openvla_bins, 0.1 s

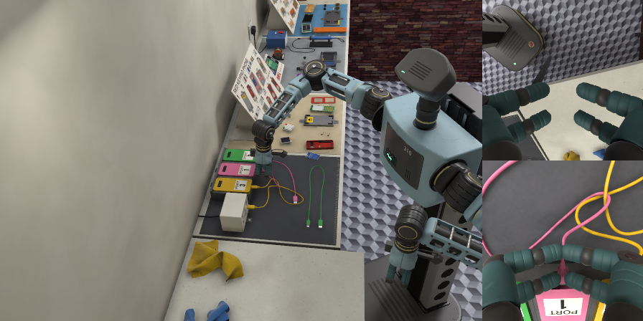R 94 54 1859, 5 75 65, -19 65 -73, 0, tips 19 -5 107, 19 5 107, -19 10 108, -19 -10 108. L 435 315 1267, 10 74 66, -44 63 -64, 26, tips 19 21 109, 19 -21 109, -19 -21 109, -19 21 109. Base. Camera 1321, -11 -74 -66

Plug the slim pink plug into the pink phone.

127 128 128 128 128 128 0 128 128 128 128 128 128 128 128 128 128 128 128 128 128 128 128 128 128 58 128 128 128 128 128 128 128 128 128 128 128 128 128 128 128
